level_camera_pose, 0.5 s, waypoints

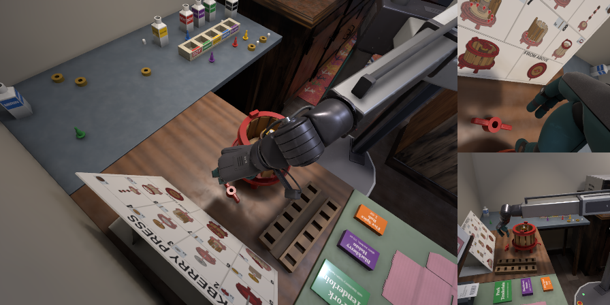R 70 517 250, 10 95 30, -98 15 -15, 39, tips 15 21 122, 23 75 123, 6 75 123, -9 31 79, -18 32 70. Base. Camera 641, 9 85 53, 99 -10 0
R517629312510595530402515485039t500500500i500500500m500500500r500500500l500500500 B500500500

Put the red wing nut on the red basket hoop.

R517645312510594533404518478039r500500499l500500501
